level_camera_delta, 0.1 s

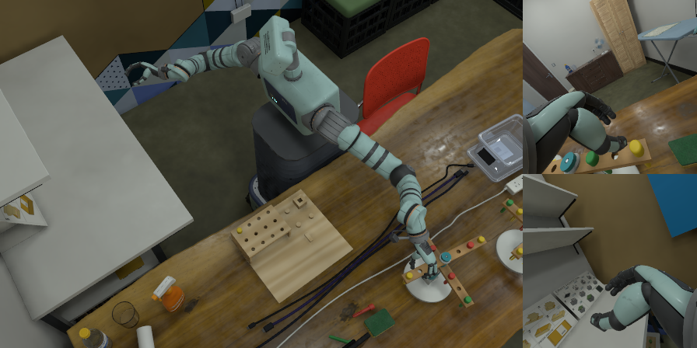R -550 1459 1283, -80 23 -55, -59 -15 80, 42, tips 13 12 104, 18 67 105, 3 67 105. L 461 1520 511, -12 95 -30, -71 13 69, 31, tips 13 -17 104, 18 -61 105, 3 -61 105. Base. Camera 1809, -2 87 50, 100 3 0

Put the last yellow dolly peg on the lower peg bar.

R500500500500500500501i500500500m500500500 L437515519503517501500t500500500i500499500m500501500 B500500500
